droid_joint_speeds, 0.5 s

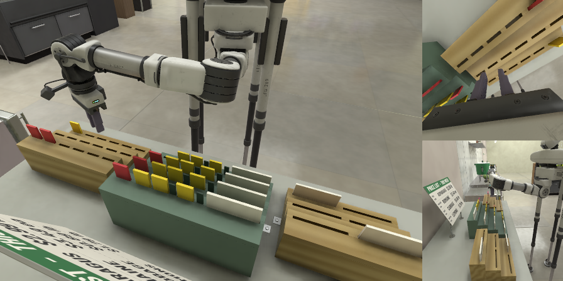R joints 2 103 82 102 75 94 -63, 530 -400 182, -1 0 -100, -66 -75 1, 25. Torso joints 649. Base. Camera 1110 -39 623, -77 -3 -64, -5 100 1

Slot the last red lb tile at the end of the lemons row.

[0.28, -0.02, 0.01, -0.34, 0.05, 0.08, 0.79, 0.77, 0.000, 0.000, 0.000, 0.000]
